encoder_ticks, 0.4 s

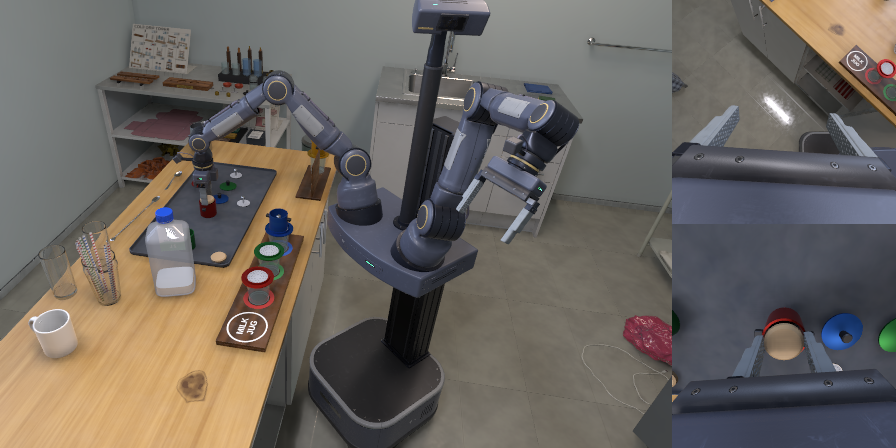R joints 26 36 -14 78 -10 55 6, 457 -510 74, 0 0 -100, -62 -79 0, 48. L joints 58 -22 3 81 19 88 -61, 274 457 470, 56 -4 -83, -8 -100 0, 110. Torso joints 577. Base. Camera 1010 888 992, -52 -63 -57, -80 60 6
2343,2454,1892,2939,1938,2676,2120,48,2706,1796,2081,2972,2270,3045,1358,110,577,0,0,2048

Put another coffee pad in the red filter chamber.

2343,2456,1891,2939,1939,2673,2121,63,2706,1796,2082,2972,2270,3045,1358,110,577,0,0,2048
